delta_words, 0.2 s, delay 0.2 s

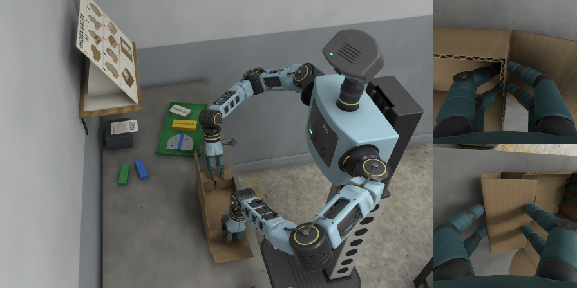R -13 1173 988, 8 90 -42, 17 -43 -89, 56, tips 19 -37 131, 19 36 131, -19 35 131, -19 -36 131. L 34 1223 745, -19 98 5, 19 9 -98, 0, tips 18 8 131, 19 -6 128, -19 -3 130, -19 9 130. Base. Camera 1249, -1 72 70, 100 1 0

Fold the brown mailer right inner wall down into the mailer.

R right 3 down 1 near 13 tipnear 3 tipright 1 close 19t500508501i500495501m500495501r500506501 L right 1 down 5 near 1 tipaway 0t501490496i500515492m500538466r500464472 B500500500
